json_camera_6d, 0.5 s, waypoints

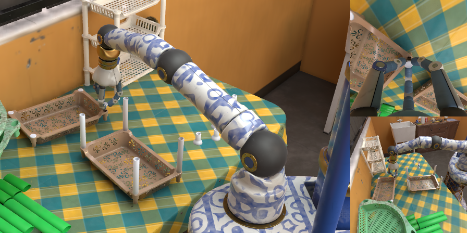R -230 -45 1922, -12 79 60, 71 49 -50, 14, tips 0 -15 146, 12 7 146, -13 7 146. Camera 1119, 6 -83 -55
{"arm": {"position": [-0.230, -0.045, 1.922], "rotation": [0.689, -0.369, 0.623, 0.714, 0.491, -0.499], "gripper": 0.014, "thumb": [0.000, -0.015, 0.146], "index": [0.012, 0.007, 0.146], "middle": [-0.013, 0.007, 0.146]}}

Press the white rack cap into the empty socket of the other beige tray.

{"arm": {"position": [-0.230, -0.037, 1.929], "rotation": [0.689, -0.369, 0.623, 0.714, 0.491, -0.499], "gripper": 0.000, "thumb": [0.000, -0.008, 0.143], "index": [0.002, 0.002, 0.141], "middle": [-0.003, 0.002, 0.141]}}
